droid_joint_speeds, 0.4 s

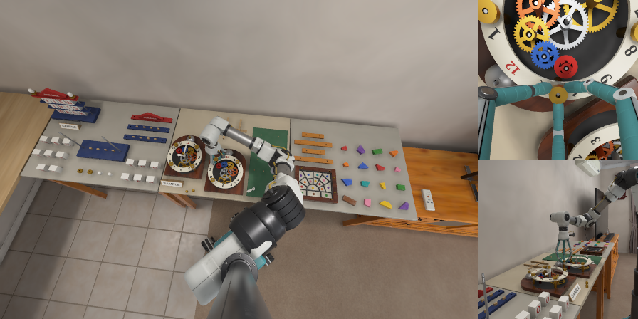R joints 25 37 -28 94 -137 100 138, 484 -234 85, 0 0 -100, 40 92 0, 20, tips 0 -16 199, 13 7 199, -15 9 199. Torso joints 508. Base. Head -39 67. Camera 21 -46 1228, 30 -24 -92, -62 -78 0

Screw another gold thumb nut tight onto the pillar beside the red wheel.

[-0.23, -0.38, 0.53, 0.09, -0.49, 0.28, 1.20, 0.97, 0.000, 0.005, -0.002, -0.007, -0.002, -0.002, 0.005, -0.003, -0.002, -0.001, 0.000, 0.000, 0.000, 0.00, 0.00]
